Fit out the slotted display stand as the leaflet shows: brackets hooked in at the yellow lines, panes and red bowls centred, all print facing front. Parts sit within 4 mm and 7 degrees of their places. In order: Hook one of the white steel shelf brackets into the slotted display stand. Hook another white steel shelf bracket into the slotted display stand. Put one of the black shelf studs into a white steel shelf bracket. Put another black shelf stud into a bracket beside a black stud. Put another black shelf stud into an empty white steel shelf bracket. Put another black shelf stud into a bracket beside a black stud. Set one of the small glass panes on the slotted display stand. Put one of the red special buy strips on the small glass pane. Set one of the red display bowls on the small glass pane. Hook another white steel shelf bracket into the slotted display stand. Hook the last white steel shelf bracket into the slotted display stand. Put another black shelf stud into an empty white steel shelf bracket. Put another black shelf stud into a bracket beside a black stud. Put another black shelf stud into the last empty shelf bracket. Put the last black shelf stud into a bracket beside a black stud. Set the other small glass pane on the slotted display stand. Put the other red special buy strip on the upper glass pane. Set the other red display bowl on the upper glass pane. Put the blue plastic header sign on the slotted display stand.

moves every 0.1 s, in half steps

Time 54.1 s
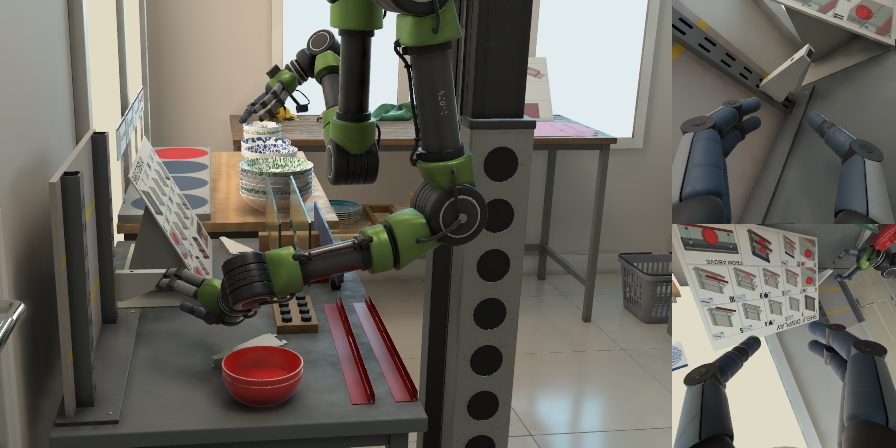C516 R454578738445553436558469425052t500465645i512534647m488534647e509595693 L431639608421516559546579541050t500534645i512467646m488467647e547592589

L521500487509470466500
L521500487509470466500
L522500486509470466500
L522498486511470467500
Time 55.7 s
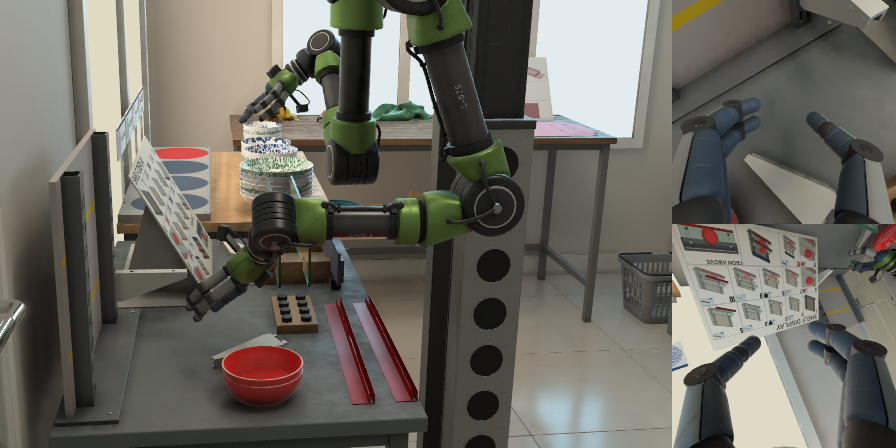C516 R454578738445553436558469425052t500465645i512534647m488534647e509595693 L446641599435575509538522590050t500534645i512467646m488467647e561588587

L519498489508468467500
L519500489508468467500
L520500490508468467500
L522500489508468467500
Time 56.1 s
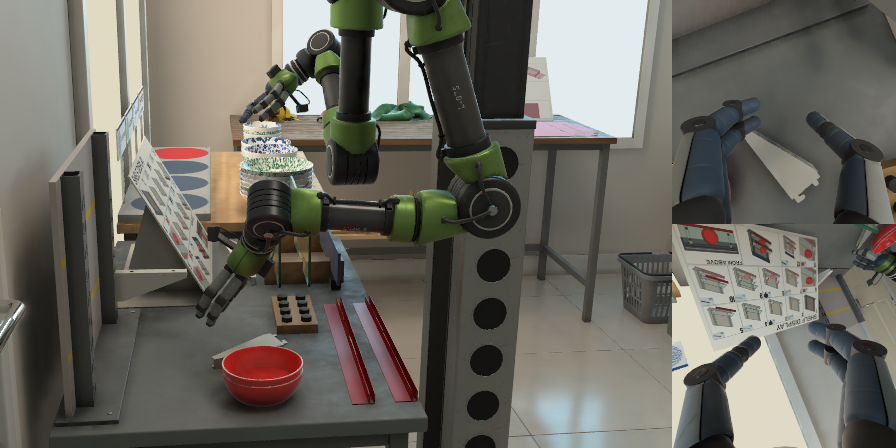C516 R454578738445553436558469425052t500465645i512534647m488534647e509595693 L450641597450587502523511597050t500534645i512467646m488467647e559588586

L522500489508468467500
L522500489508468467500
L520498490508468467500
L520498490506468468500
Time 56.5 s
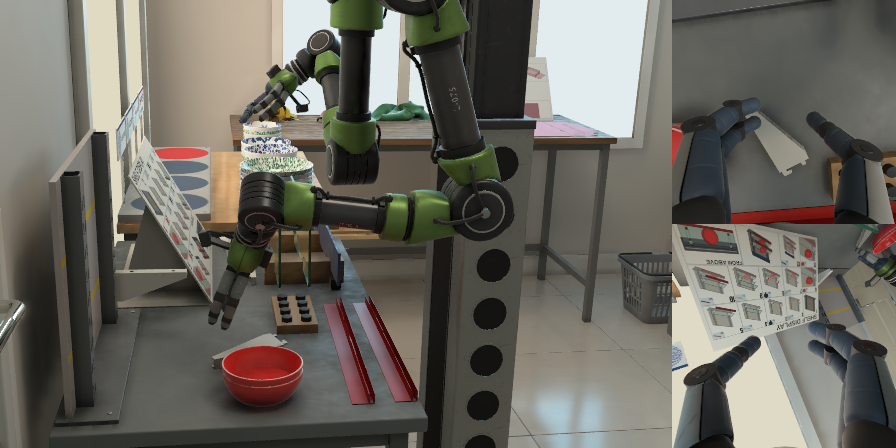C516 R454578738445553436558469425052t500465645i512534647m488534647e509595693 L454641595469595498505503600050t500534645i512467646m488467647e556589586

L518500491506470471500
L515500494505474476500
L512500496504480482500
L509500496502486486500
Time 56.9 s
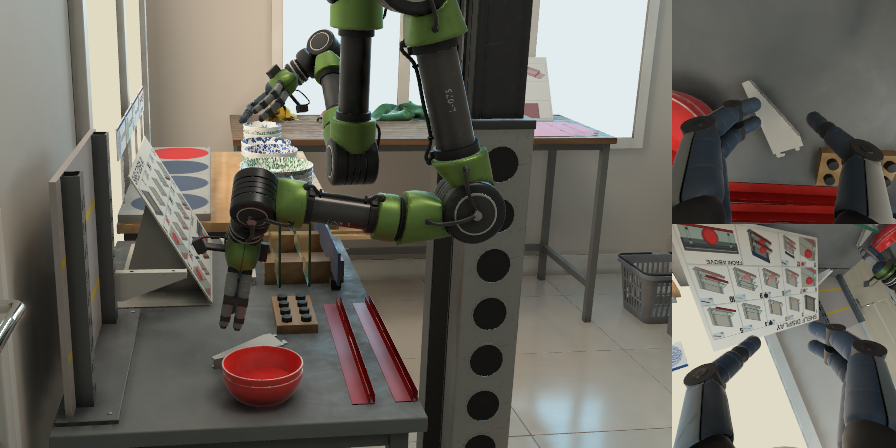C516 R453578738445553436558469425052t500465645i512534647m488534647e509595693 L457641594484599498489501599050t500534645i512467646m488467647e554590586

hold
L503500498
L502500499502500499500
hold
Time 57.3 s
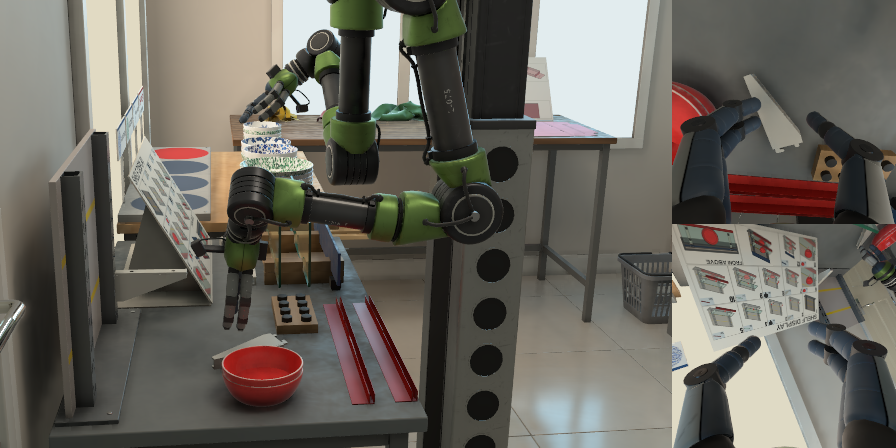C516 R453578738445553436558469425052t500465645i512534647m488534647e509595693 L458641593488599498485500599050t500534645i512467646m488467647e553591586

hold
L503498498500496497500
L506498498501492492500
L509498496502486486500
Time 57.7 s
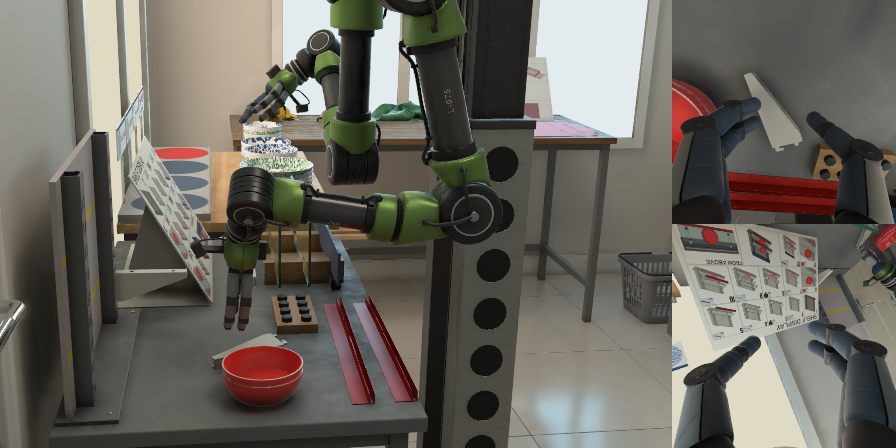C516 R454578738445553436558469425052t500465645i512534647m488534647e509595693 L458641593490599498484500599050t500534645i512467646m488467647e552591586

L512500493503482480500
L517502493505476476500
L518502491506470471500
L520504493506468468500
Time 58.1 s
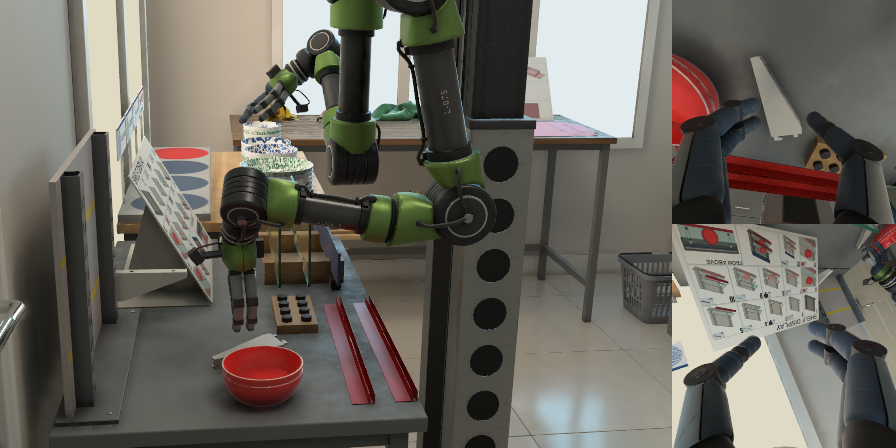C516 R453578738445553436558469425052t500465645i512534647m488534647e509595693 L461642592504600501470501595050t500534645i512467646m488467647e549592586

L518506491506468468500
L520514493506470471500
L517522493504474475500
L512530496503484483500
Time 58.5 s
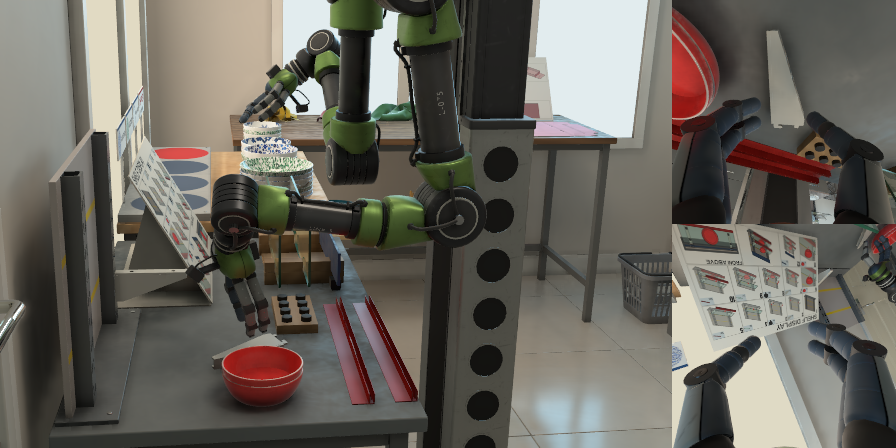C516 R453578738445553436558469425052t500465645i512534647m488534647e509595693 L465644591521597506453504588050t500534645i512467646m488467647e546592587

L508532497500492490500
L504524499
hold
hold
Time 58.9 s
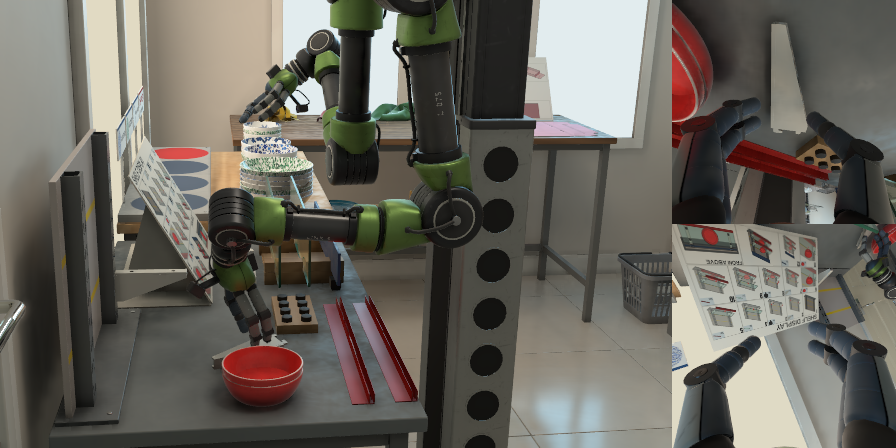C516 R453578738445553436558469425052t500465645i512534647m488534647e509595693 L465648591526596507451506587050t500534645i512467646m488467647e545593587

L502500499
hold
L502502499
L502512499501498502500
L502524499503498500500
L502530499
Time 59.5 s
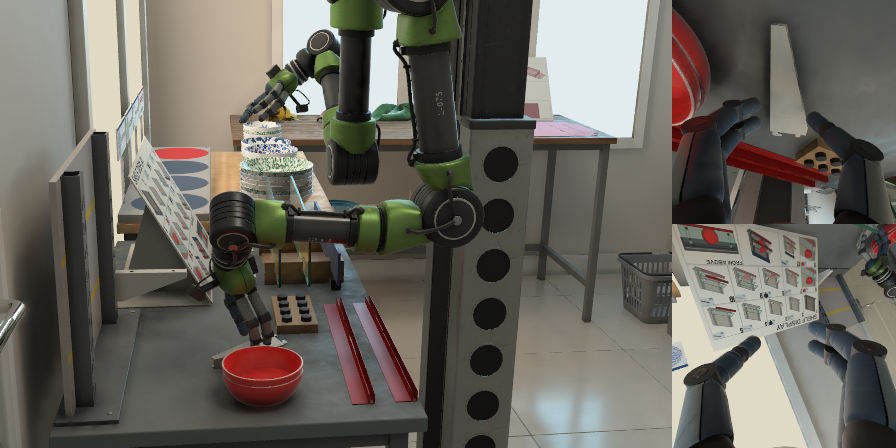C516 R453578738445553436558469425052t500465645i512534647m488534647e509595693 L465650591525596508450506586050t500534645i512467646m488467647e545593587

L502528499503500500500
L502524499
L500520500
hold
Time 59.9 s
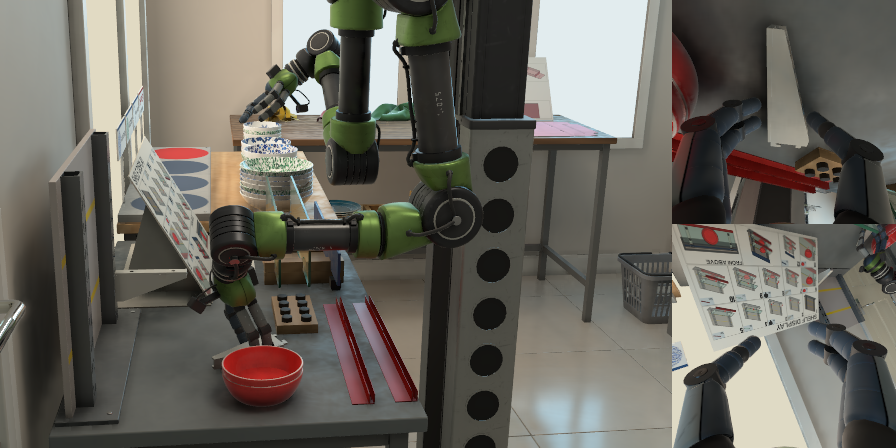C516 R453578738445553436558469425052t500465645i512534647m488534647e509595693 L466655591525596509450505586050t500534645i512467646m488467647e545593587

hold
hold
Lt500495500i500504500m500505500
hold
Li500504500m500505500
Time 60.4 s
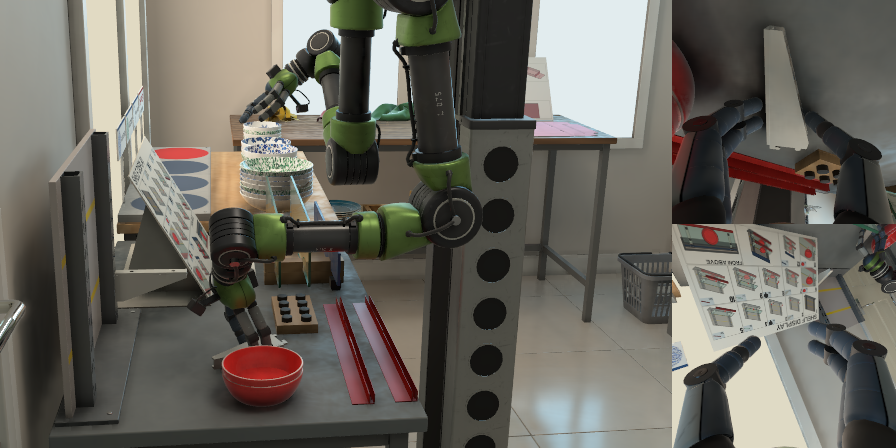C516 R453578738445553436558469425052t500465645i512534647m488534647e509595693 L465655591525596509450504586044t500531645i512469646m488470647e545593587

Lt500495500i500504500m500505500
Li500504500m500505500
Lt500501500i500504500m500505500
Lt500501500i500504500m500501500
L502502499i500504500
Li500504500
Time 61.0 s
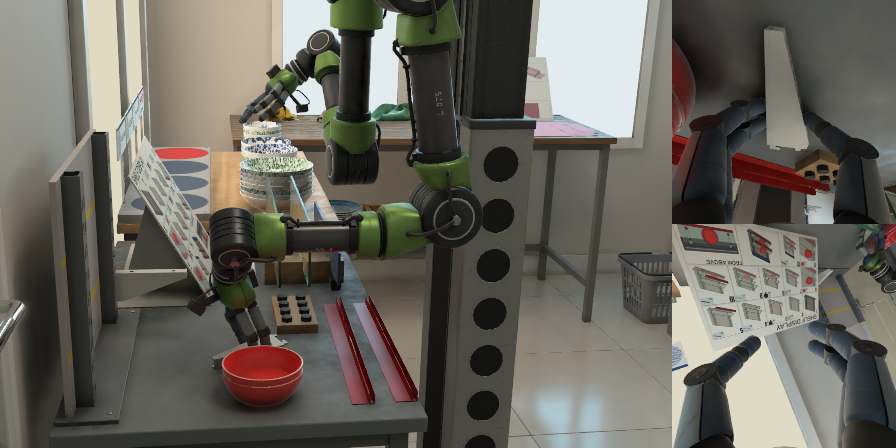C516 R454578738445553436558469425052t500465645i512534647m488534647e509595693 L465655591525596509450505586038t500529645i512474646m488474647e545593587

Li500499500m500501499
Lt500489497i500507498m500509497
Lt500478493i500516496m500517495
Lt500472488i500522492m500523492
Lt500475490i500521493m500523492
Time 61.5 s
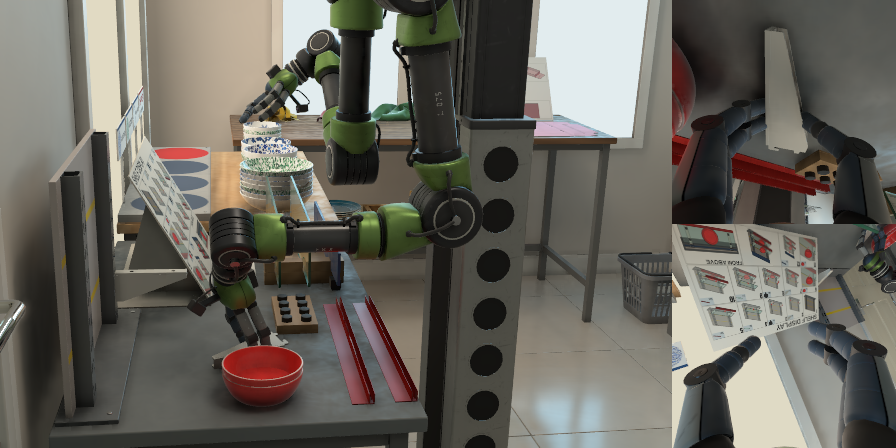C516 R454578738445553436558469425052t500465645i512534647m488534647e509595693 L465656591525596509450505586031t500524643i512476646m488475646e545593587

Li500522493m500525492
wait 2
L500478500
L499456498500502503500
L496448495499506508500t500479492i500520493m500523492
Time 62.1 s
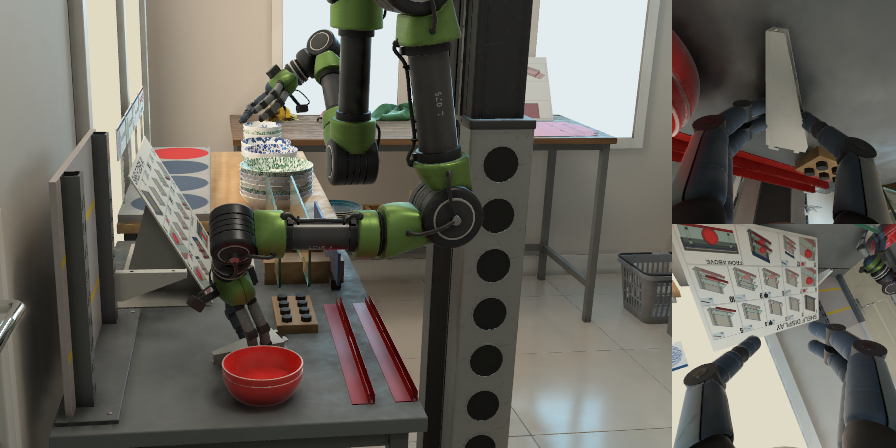C516 R453578737445553436558469425052t500465645i512534647m488534647e509595693 L465653591525597509450505587031t500524644i512477646m488476647e545593587

L491454492498512514500t500485495i500515495m500518494
L486466488497520520500t500482494i500517494m500520493
L481474484496528525500t500479492i500519493m500522492
L477482482494532529500t500476491i500521492m500524491
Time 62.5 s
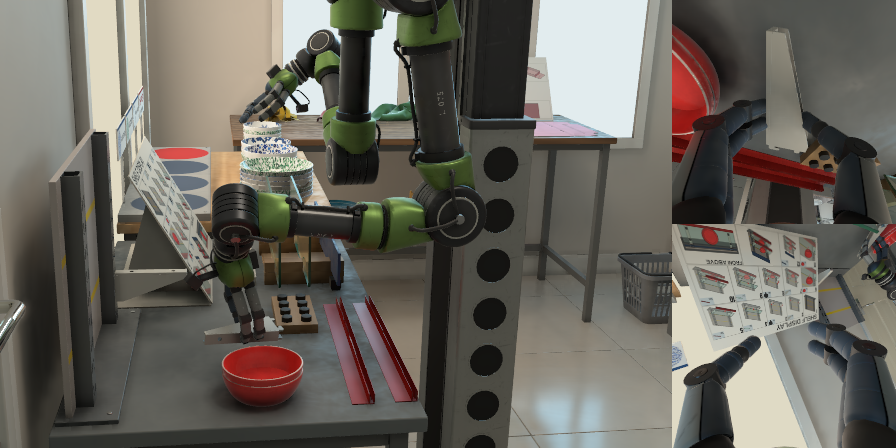C516 R454578738445553436558469425052t500465645i512534647m488534647e509595693 L463646589515599505459501591031t500524644i512477646m488476647e546592588

L475486479495532531500
L475490479494532532500
L475490479494534532500
L476492481494534532500
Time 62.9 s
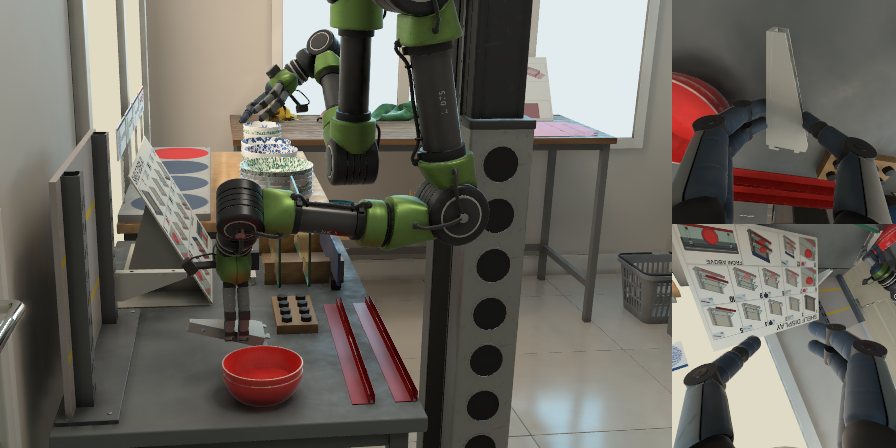C516 R453578738445553436558469425052t500465645i512534647m488534647e509595693 L458644585496600500479499598031t500524644i512477646m488476647e547592589

L476492481494534532500
L476494481494532532500
L476492481494532532500
L476492481494532532500
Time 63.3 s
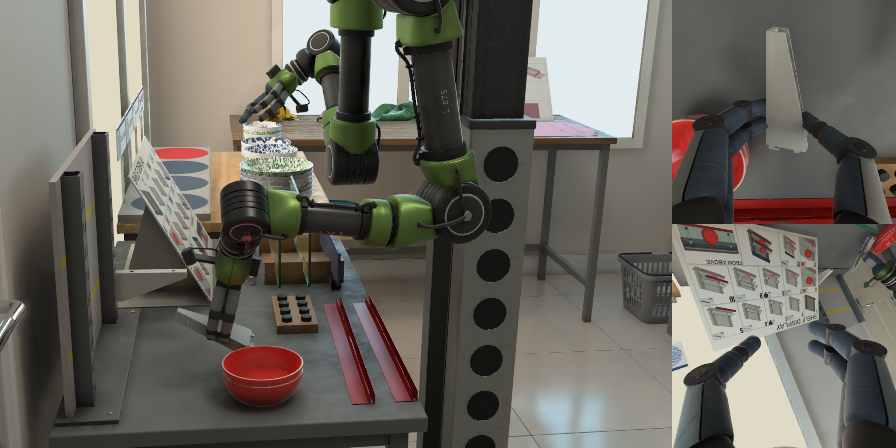C516 R453578738445553436558469425052t500465645i512534647m488534647e509595693 L452643582476597499499500600031t500524644i512477646m488476647e548592590

L477492479492534533500
L479494478492534533500
L479494475492532533500
L479492475492532533500
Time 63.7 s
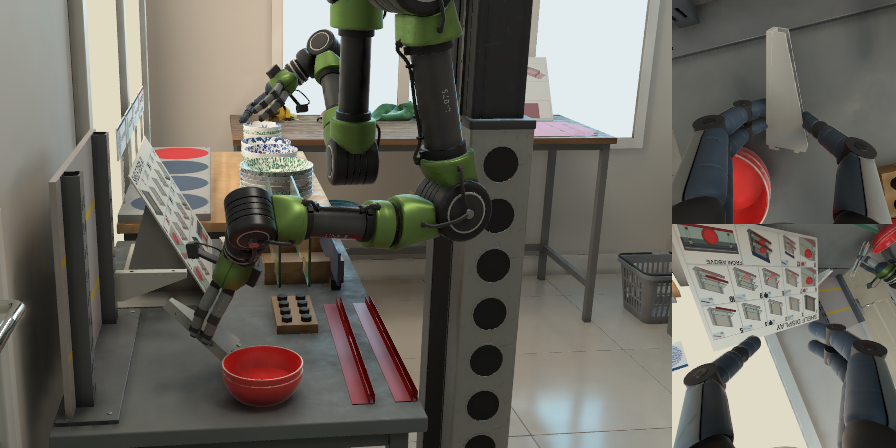C516 R453578738445553436558469425052t500465645i512534647m488534647e509595693 L448642578457590502519507598031t500524644i512477646m488476647e548591592

L481492474491532532500
L481492474491532532500
L484492475491532532500
L487494475492532533500
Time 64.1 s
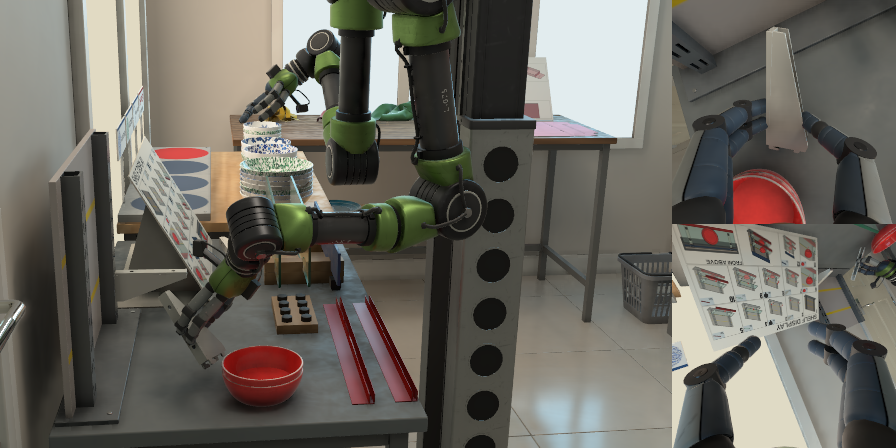C516 R453578738445553436558469425052t500465645i512534647m488534647e509595693 L444640574441581508535517592031t500524644i512477646m488476647e546592594

L487492475492532533500
L487492475491532534500
L487492475491532534500
L488494474491530534500
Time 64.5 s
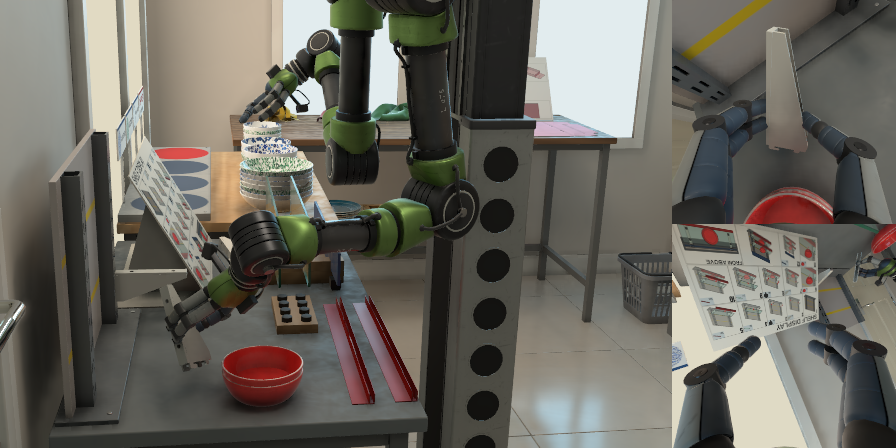C516 R453578738445553436558469425052t500465645i512534647m488534647e509595693 L441639570428568517548530582031t500524644i512477646m488476647e543592595

L488494474491530532500
L489492476491530532500
L489492476489532533500
L489492476491532534500
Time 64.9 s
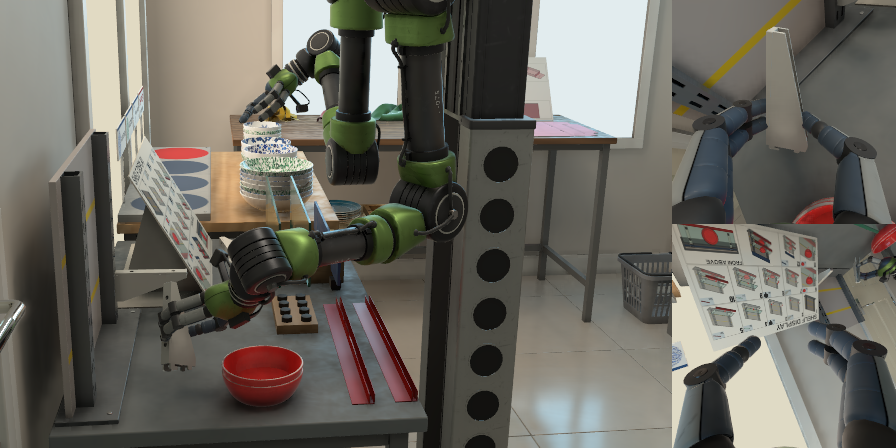C516 R453578737445553436558469425052t500465645i512534647m488534647e509595693 L439637566420554528555545571031t500524644i512477646m488476647e538593594

L488492474491530534500
L488492474491530534500
L489492476492530533500
L491492474492530533500
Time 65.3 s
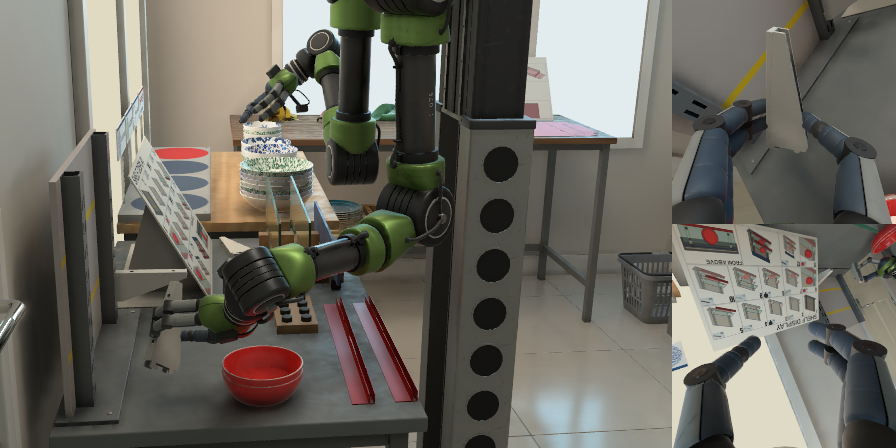C516 R453578737445553436558469425052t500465645i512534647m488534647e509595693 L436636562417538541556560557031t500524644i512477646m488476647e532594590

L491494474491530534500
L494494475491532534500
L494496475491532534500
L497498475491530534500
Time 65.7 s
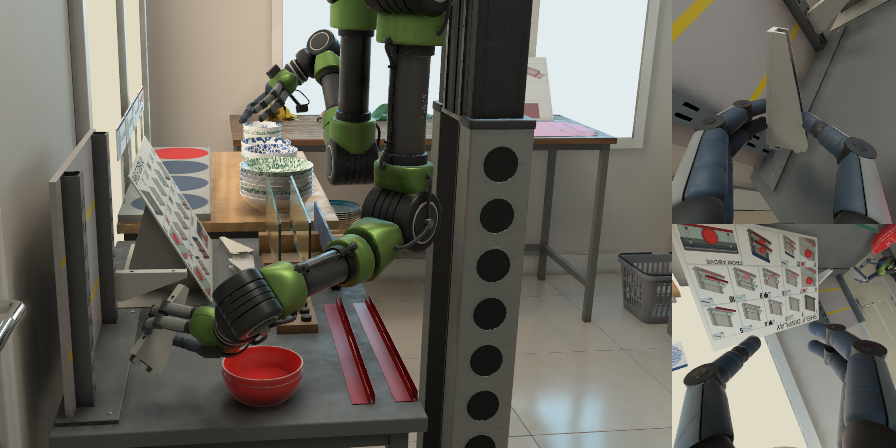C516 R453578737445553436558469425052t500465645i512534647m488534647e509595693 L435635557420523555551574543031t500524644i512477646m488476647e526595583

L499500476491530534500
L503502478491530534500t500477492i500521492m500525490
L506502478492530533500
L507504480493526530500
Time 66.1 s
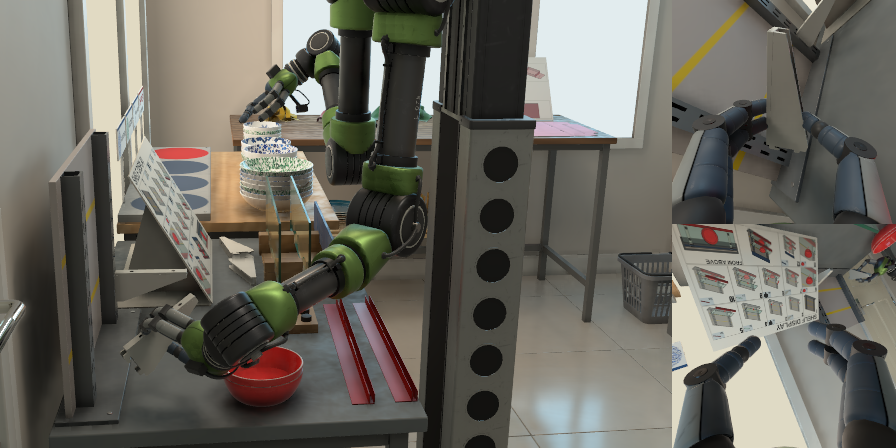C516 R453578737445553436558469425052t500465645i512534647m488534647e509595693 L435635554428510568541586530030t500525644i512478646m488477646e520594576

L506502481492522526500
L505502486494516519500
L504502492495512514500
L502500496
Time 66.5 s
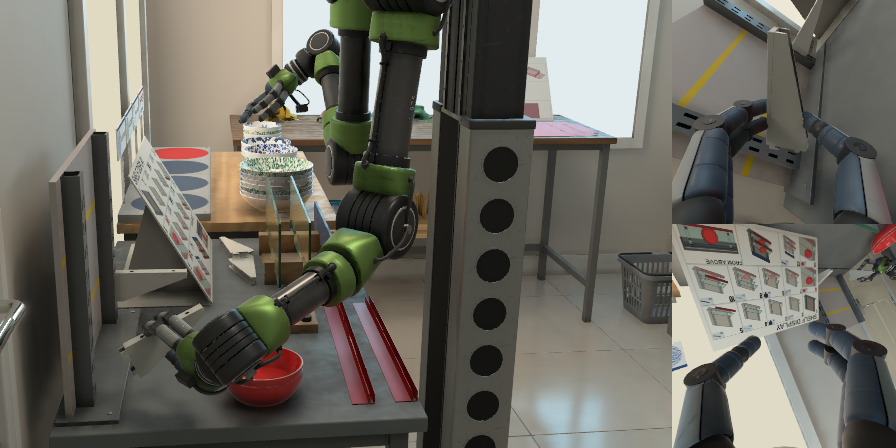C516 R453578737445553436558469425052t500465645i512534647m488534647e509595693 L436636551435504576532592523030t500525644i512478646m488477646e516593571

L502498499498504504500
hold
L503498500
hold
hold
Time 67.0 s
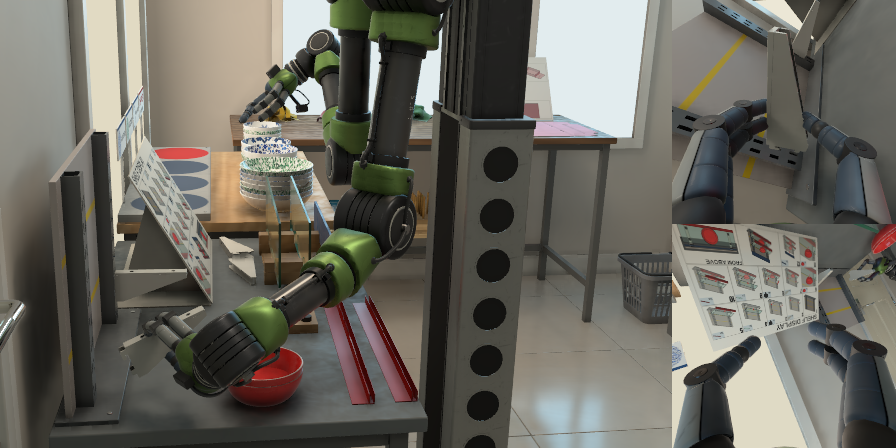C516 R453578737445553436558469425052t500465645i512534647m488534647e509595693 L436636551436503577531593521030t500525644i512478646m488477646e516593570

hold
hold
L501498502
hold
L501498502501500502500
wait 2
L503498500
L502498499500502503500
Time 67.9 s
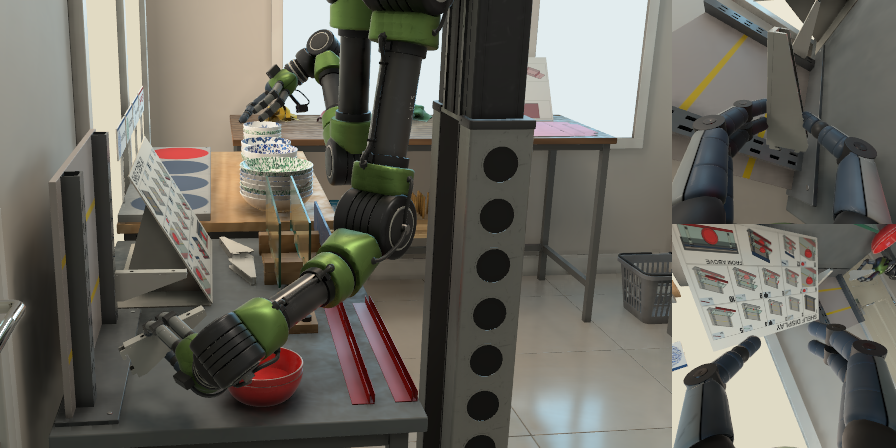C516 R453578737445553436558469425052t500465645i512534647m488534647e509595693 L436636551436503577530593522030t500525644i512478646m488477646e516593570

L503500498499506506500
L504500492497510512500
L504502489495514516500
L504502485494520522500
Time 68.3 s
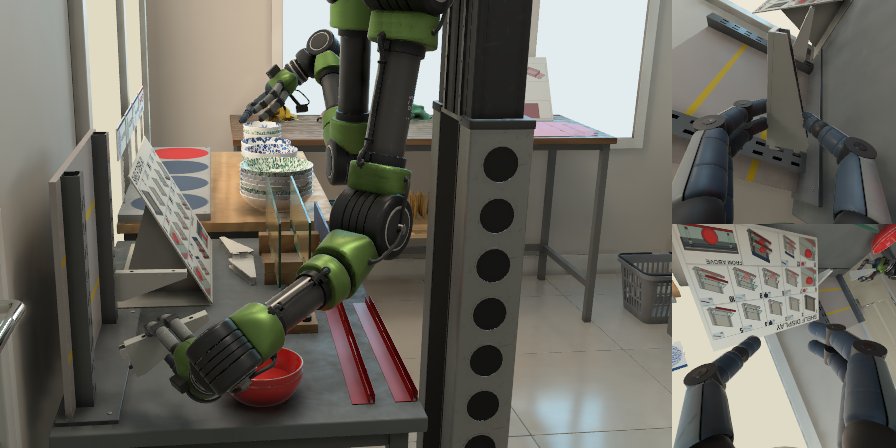C516 R453578737445553436558469425052t500465645i512534647m488534647e509595693 L436636550442500581525595518030t500525644i512478646m488477646e514592567

L501502482493524528500
L495502479493526530500
L487502479491524529500
L478500484494518522500
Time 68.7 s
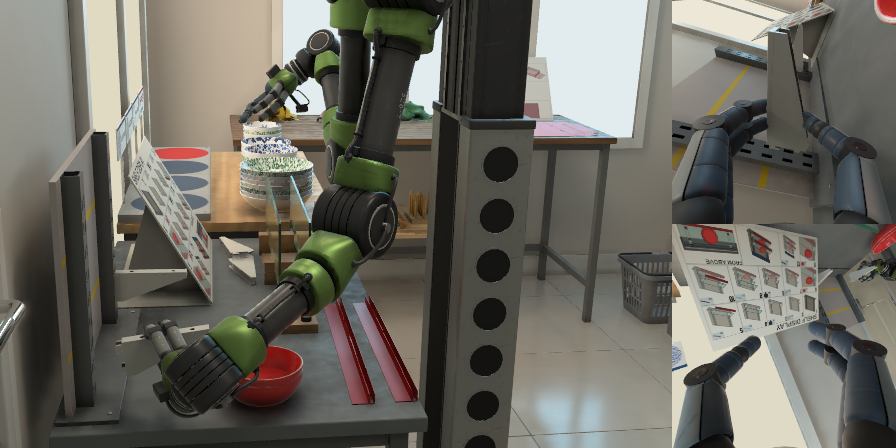C516 R453578737445553436558469425052t500465645i512534647m488534647e509595693 L435637546455494589510599511030t500525644i512478646m488477646e508590559

L472498489495510514500
L474498495
hold
L494498502
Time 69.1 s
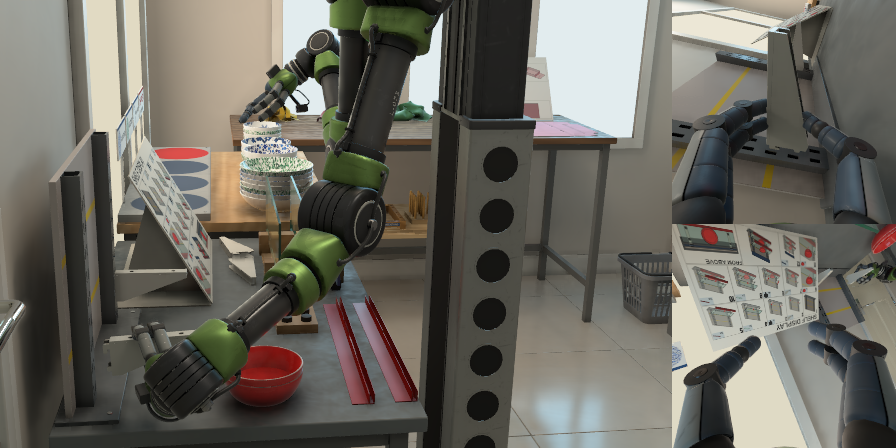C516 R453578737445553436558469425052t500465645i512534647m488534647e509595693 L431637545458494591506599510030t500525644i512478646m488477646e503587554

hold
hold
hold
L490496497502502503500
L479494495505504506500
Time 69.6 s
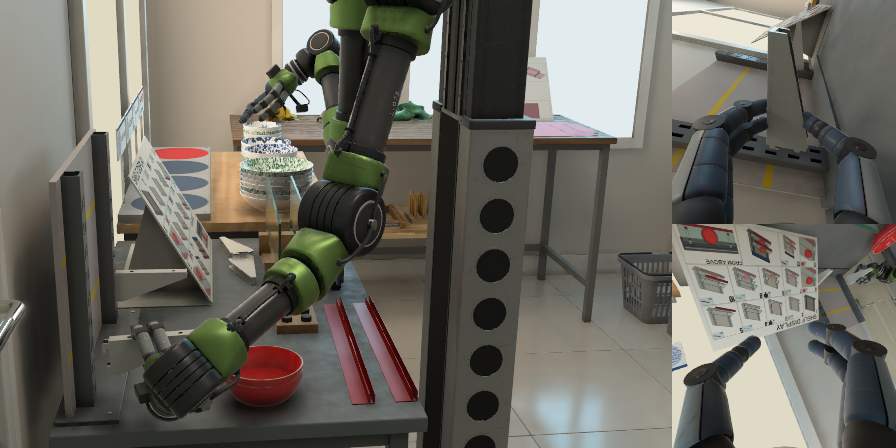C516 R453578737445553436558469425052t500465645i512534647m488534647e509595693 L430637545458493591506599510030t500525644i512478646m488477646e502587554

L474494495
L476496498
L479498498
L482498499500500500500
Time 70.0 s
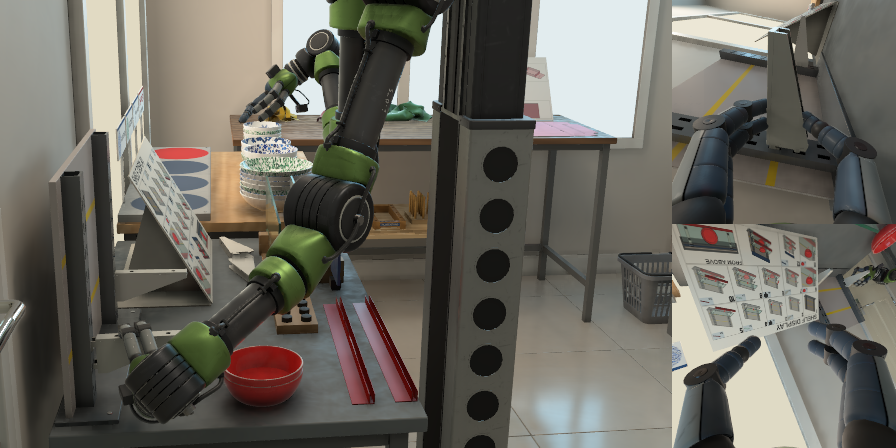C516 R453578737445553436558469425052t500465645i512534647m488534647e509595693 L426636544460491591504599512030t500525644i512478646m488477646e497584550

L487504499
L494510499
L500514500500500503500
L502514499
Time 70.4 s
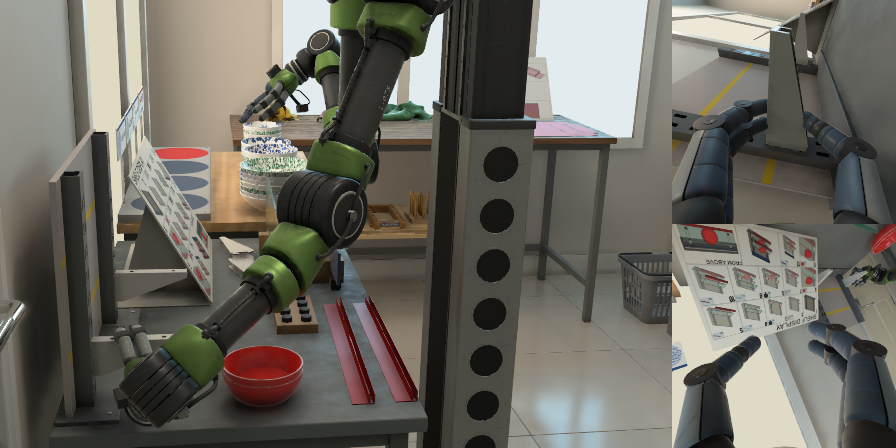C516 R454578737445553436558469425052t500465645i512534647m488534647e509595693 L425638544460490591503599512030t500525644i512478645m488477646e495582547

L500510500
hold
hold
hold
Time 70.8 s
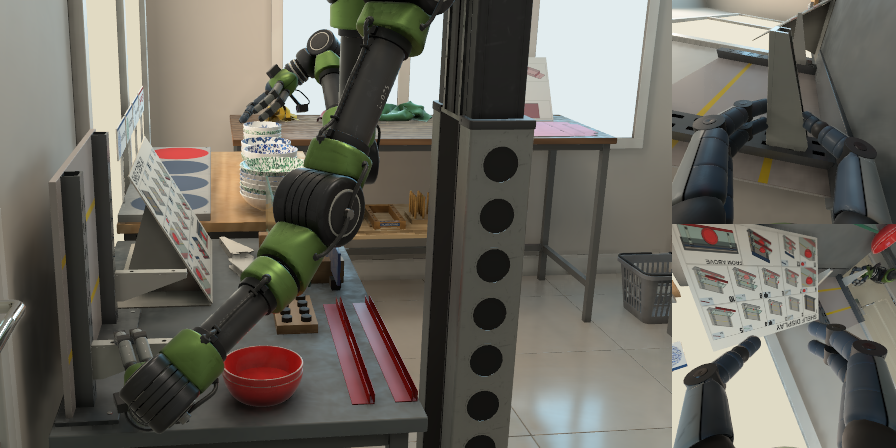C516 R454578737445553436558469425052t500465645i512534647m488534647e509595693 L424639544460490591502599512030t500525644i512478645m488477646e494581546

hold
Lt500482495i500516495m500519493
Lt500494499i500506499m500507499
Lt500501500i500499500m500499500
Lt500502500i500498500m500498500
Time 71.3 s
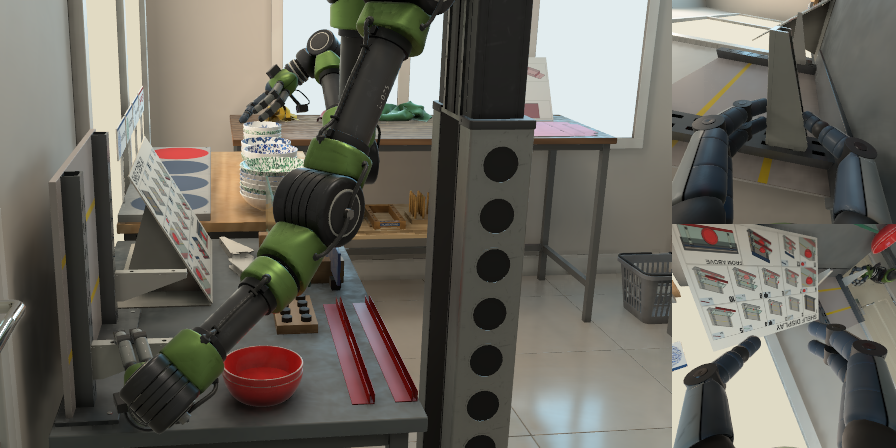C516 R453578737445553436558469425052t500465645i512534647m488534647e509595693 L424639544460490591502599512034t500527644i512476646m488475647e494581546

Lt500503500i500497500m500497500
Lt500504500i500497500m500497500
Lt500507500i500492500m500493499
Lt500508501m500494500
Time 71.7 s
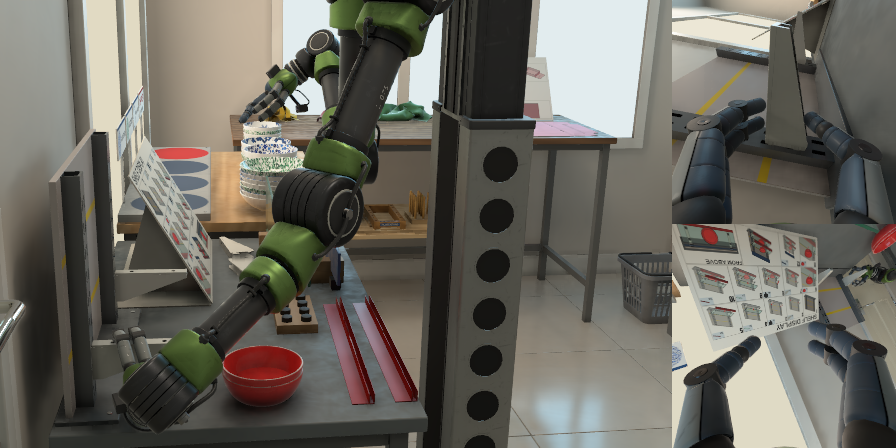C516 R453578737445553436558469425052t500465645i512534647m488534647e509595693 L424639544460490591503599512045t500532645i512471646m488470646e494581546

Lt500504501
hold
L503500498t500499500
L511500482
L518500464498502501500t500496500i500504501m500504500
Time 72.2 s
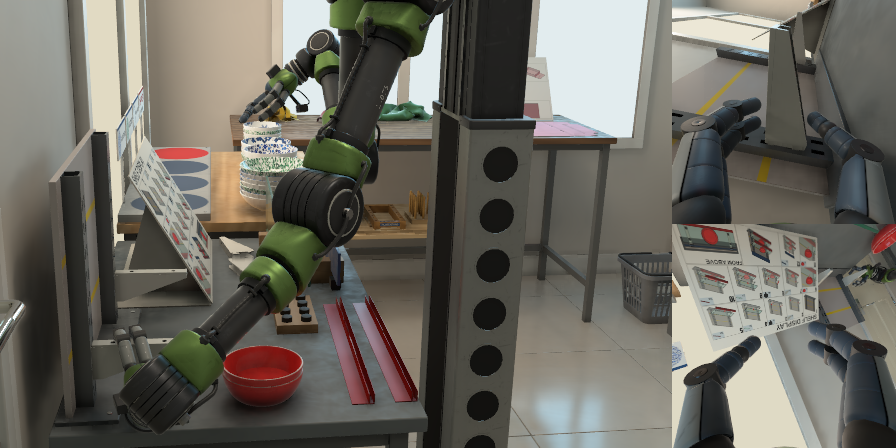C516 R453578737445553436558469425052t500465645i512534647m488534647e509595693 L425639543460490591503599512051t500535645i512467646m488467647e494580546

L524492455495504504500t500488500i500511500m500512500
L525480459488510507500t500488500i500512500m500512500
L526464471481516511500t500488500i500512500m500512500
L525450484473520515500t500496499i500503499m500503499
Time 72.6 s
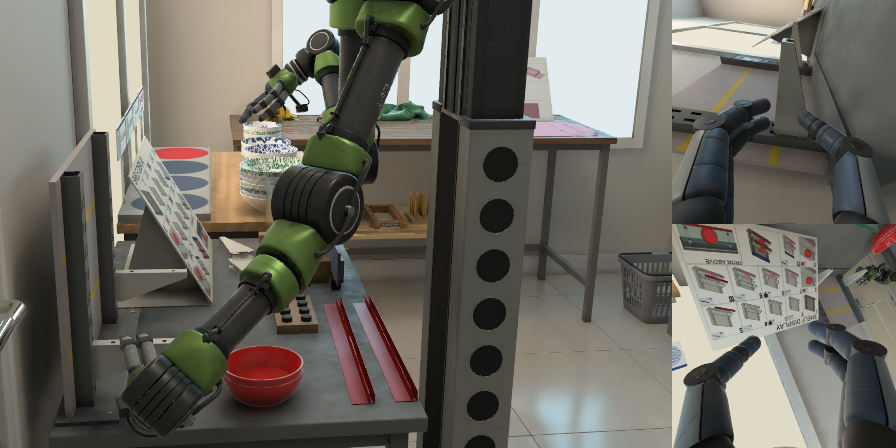C516 R453578737445553436558469425052t500465645i512534647m488534647e509595693 L429637536465494593500600506027t500523645i512479646m488479647e494579542

L525440497470524517500t500488496i500510497m500510497
L526436508469524518500t500498499i500502499m500503499
L525438521469526518500t500490497i500508498m500508498
L524442532469526518500t500503503i500499502m500499502
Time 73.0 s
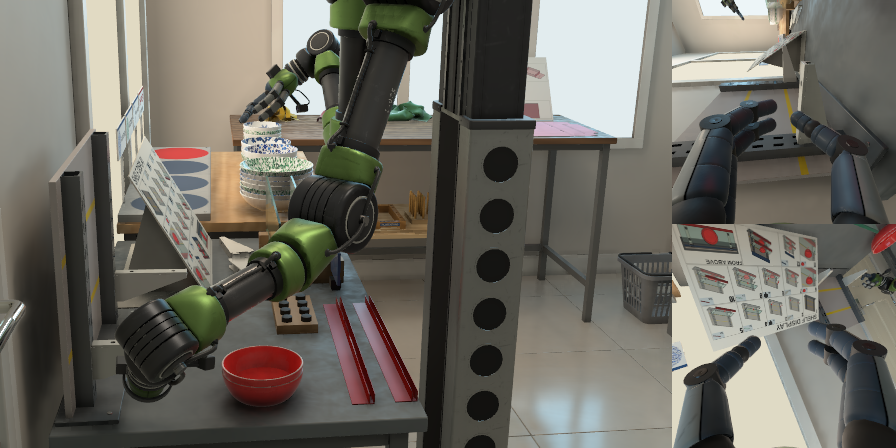C516 R453578737445553436558469425052t500465645i512534647m488534647e509595693 L433627537478510597489599487013t500515643i512485645m488485645e500585551

L523454548469526518500t500498500i500502500m500502500
L522464561469526518500t500505502i500497501m500497501
L525476574467526517500t500503501i500498501m500498501
L525484581467526517500
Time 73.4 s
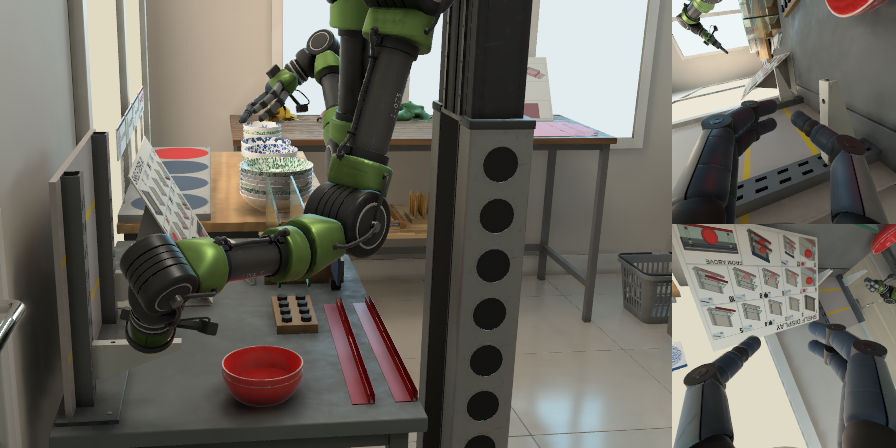C516 R453578737445553436558469425052t500465645i512534647m488534647e509595693 L437620546492529595475592470016t500517645i512484646m488484646e505590561

L527492584469526515500
L527498587469528515500
L528504589469528515500
L529510590469528515500
